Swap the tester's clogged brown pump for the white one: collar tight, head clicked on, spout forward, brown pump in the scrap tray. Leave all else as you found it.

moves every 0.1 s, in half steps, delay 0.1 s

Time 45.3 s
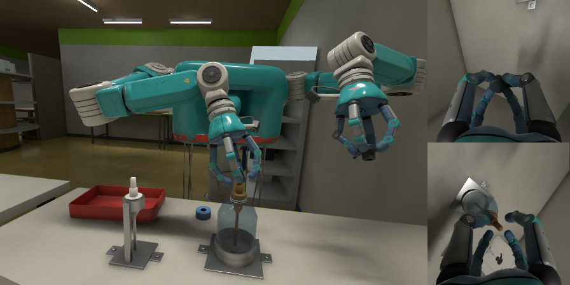C511 R515533345528586457474464411030t500479623i522500623m500522623r478500623e429502378 L572516341495586450438537569023t500517623i518500622m500481622r482500622e636474404

Rt500506500i495500500m500495500r506500500 Li478496488m503523487r521496488
Rt500506500i495500500m500495500r506500500 Li478496488m503523487r521496488
Rt500506500i495500500m500495500r506500500 Li478496488m503523487r521496488
Rt500506500i495500500m500494500r506500500 Li478496488m503523487r521496488
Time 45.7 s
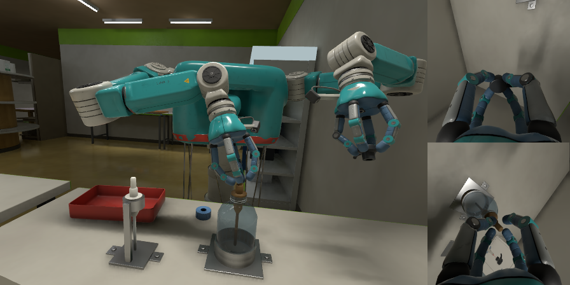C511 R515534345528586457474464411017t500486623i517500623m500517623r484500624e430502378 L572516341495586450438537569023t500517623i518500622m500481622r482500622e636474404

Rt500506500i495500500m500494500r506500500 Li478496488m503523487r521496488
Rt500506500i494500500m500494500r506500500 Li478496488m503523487r521496488
Rt500500499i494500500m500499499r502500499 Li478496488m503523487r521496488
Rt500502498i497500499m500497498r504500498 Li478496488m503523487r521496488
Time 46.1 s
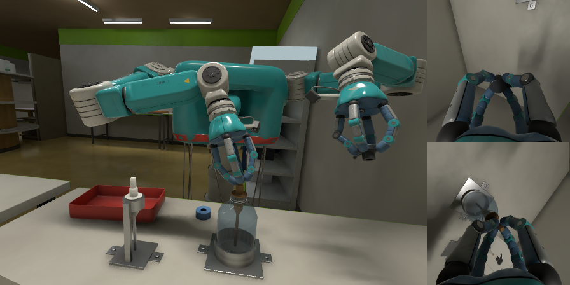C511 R515533345528586457474464411008t500492625i512500624m500513625r489500625e430502378 L572516341495586450438537569023t500517623i518500622m500481622r482500622e636474404

Rt500508495i492500495m500488494r511500494 Li478496488m503523487r521496488
Rt500514493i485500490m500481490r518500490 Li478496488m503523487r521496488
Rt500516491i480500487m500477487r523500486 Li478496488m503523487r521496488
Rm500477486 Li478496488m503523487r521496488
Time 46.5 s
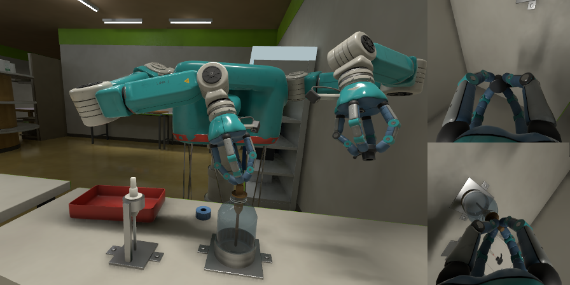C511 R515534345528586457474464411006t500493623i510500623m500512624r490500624e430502378 L572516341495586450438537569023t500517623i518500622m500481622r482500622e636474404

Li478496488m503523487r521496488
Rr520500487 Li478496488m503523487r521496488
Li478496488m503523487r521496488
Li478496488m503523487r521496488
Li478496488m503523487r521496488
Li478496488m503523487r521496488
